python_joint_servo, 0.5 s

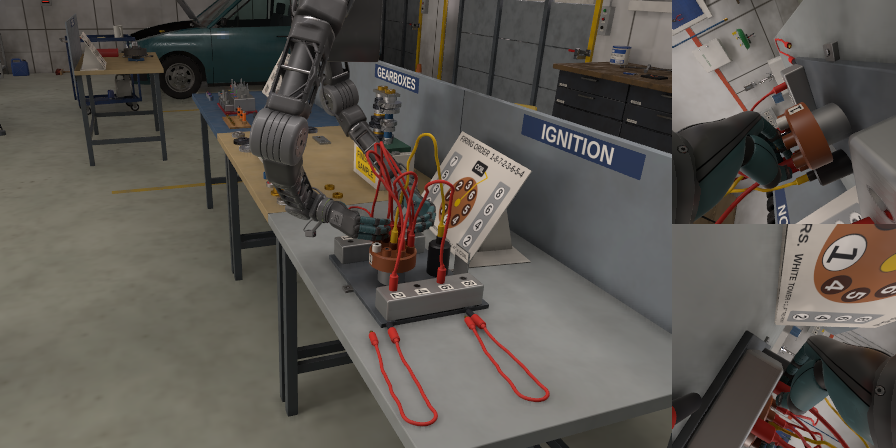R joints -9 14 -121 59 -142 -42 50, -208 109 880, 48 86 -15, -87 48 -5, 12, tips 11 33 124, 15 60 126, 4 61 125, -12 56 122. L joints 23 34 -113 91 -95 100 -31, -106 233 928, -98 -12 -18, 13 -99 -6, 8, tips 12 -37 124, 23 -59 125, 4 -61 126, -13 -57 122. Torso joints 603. Base. Camera 101 1534 1500, -6 -92 -39, -100 6 2
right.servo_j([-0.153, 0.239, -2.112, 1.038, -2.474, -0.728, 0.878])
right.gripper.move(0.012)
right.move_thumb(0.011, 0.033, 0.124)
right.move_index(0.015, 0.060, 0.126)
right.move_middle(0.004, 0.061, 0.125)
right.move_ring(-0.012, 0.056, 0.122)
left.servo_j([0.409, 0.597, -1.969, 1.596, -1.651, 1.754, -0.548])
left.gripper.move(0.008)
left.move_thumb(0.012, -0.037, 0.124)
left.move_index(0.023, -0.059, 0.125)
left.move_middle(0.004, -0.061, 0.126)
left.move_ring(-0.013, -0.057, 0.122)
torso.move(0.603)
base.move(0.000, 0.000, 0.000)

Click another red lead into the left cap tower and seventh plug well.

right.servo_j([-0.151, 0.252, -2.103, 1.066, -2.466, -0.703, 0.860])
right.gripper.move(0.000)
right.move_thumb(0.020, 0.070, 0.107)
right.move_index(0.019, 0.037, 0.116)
right.move_middle(0.005, 0.050, 0.121)
right.move_ring(-0.012, 0.054, 0.121)
left.servo_j([0.414, 0.611, -1.970, 1.619, -1.664, 1.742, -0.549])
left.gripper.move(0.000)
left.move_thumb(0.020, -0.071, 0.107)
left.move_index(0.020, -0.040, 0.116)
left.move_middle(0.005, -0.049, 0.120)
left.move_ring(-0.012, -0.050, 0.119)
torso.move(0.602)
